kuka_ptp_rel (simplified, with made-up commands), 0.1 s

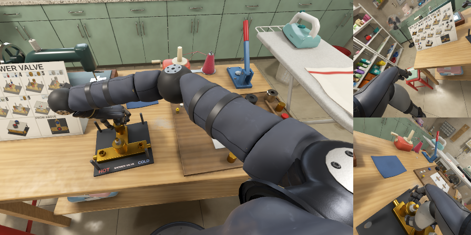R joints 82 -1 -97 62 65 -111 145, 576 -35 86, 1 0 -100, 13 -99 0, 35, tips 13 21 124, 24 71 125, 5 71 125, -10 43 56, -22 42 51. L joints -37 62 86 133 85 -105 23, 291 466 313, 0 0 -100, -98 -18 0, 96, tips 15 12 123, 21 -106 124, 4 -106 125, -13 -107 122, -28 -104 102. Torso joints 647. Base. Head -30 50. Camera 117 -38 594, 56 -32 -77, -50 -87 0

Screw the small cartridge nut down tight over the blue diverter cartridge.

R: PTP_REL {A1 0.94, A2 3.00, A3 -1.46, A4 6.81, A5 -3.21, A6 3.70, A7 -5.52}
R: GRIP(40.9)
R: SET_thumb({thumb_x -0.2, thumb_y -2.1, thumb_z 0.0})
R: SET_middle({middle_x 0.1, middle_y 1.8, middle_z 0.1})
L: PTP_REL {A1 -0.01, A2 0.06, A3 -0.02, A4 0.03, A5 0.00, A6 0.00, A7 0.08}
